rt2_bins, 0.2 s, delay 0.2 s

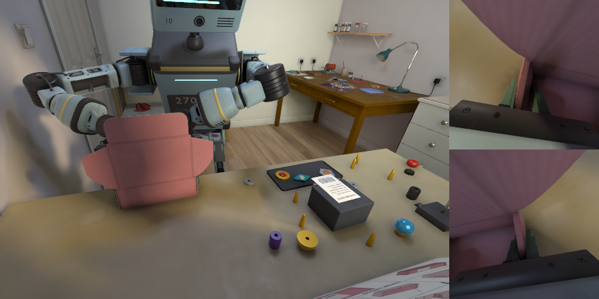R 553 -235 29, 54 10 -83, 20 -98 0, 9. L 508 -23 31, 54 9 -84, 20 -98 2, 27. Base. Camera 1083 20 476, -86 10 -49, 10 99 2

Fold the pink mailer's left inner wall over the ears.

0 128 128 128 128 128 128 240 128 130 129 127 127 129 222 128 128 128
